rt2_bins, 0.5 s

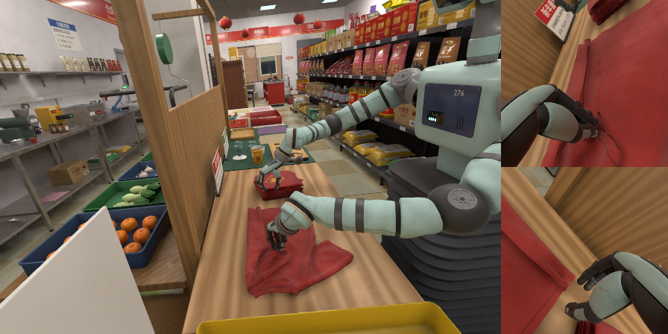R 601 -122 922, 0 -1 -100, 100 0 0, 29, tips 13 18 104, 17 60 105, 3 61 105. L 609 111 844, 1 0 -100, -60 80 0, 0, tips 13 -32 106, 20 -42 105, 5 -40 106. Base. Camera 664 670 1333, 0 -93 -37, -99 4 -10

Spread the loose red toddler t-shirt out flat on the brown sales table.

0 128 128 128 128 128 128 162 128 128 128 128 128 128 128 128 128 127 128 126 128 128 128 255 127 137 131 129 122 131 128 121 130 128 128 128
